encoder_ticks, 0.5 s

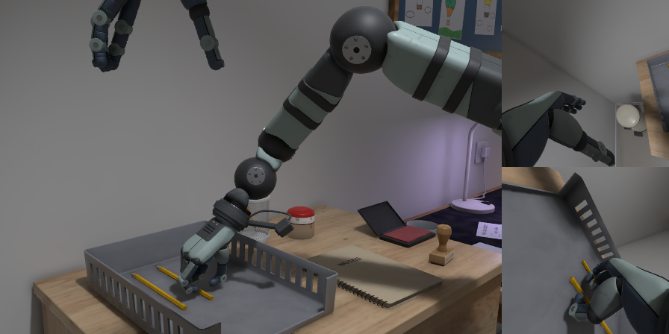R joints 120 7 -26 89 -46 1 -49, 576 -280 12, 12 -11 -99, 71 71 1, 13, tips 14 21 90, 14 57 91, 5 36 62, -8 34 54. L joints 155 -11 38 64 46 -47 -9, 561 -2 377, 0 0 -100, -100 0 0, 81, tips 13 10 103, 18 -89 104, 3 -89 105, -11 -90 102. Torso joints 713. Camera 445 464 372, 7 -98 -20, -100 -7 0
3409,2125,1750,3056,1522,2058,1491,13,14,21,90,14,57,91,5,36,62,-8,34,54,3808,1926,2484,2777,2568,1509,1951,81,13,10,103,18,-89,104,3,-89,105,-11,-90,102,713

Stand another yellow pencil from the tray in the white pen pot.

3387,2130,1756,3045,1526,2070,1487,14,14,21,91,14,58,92,5,36,63,-8,34,56,3807,1925,2484,2775,2567,1508,1951,81,13,10,103,18,-89,104,3,-89,105,-11,-90,102,713
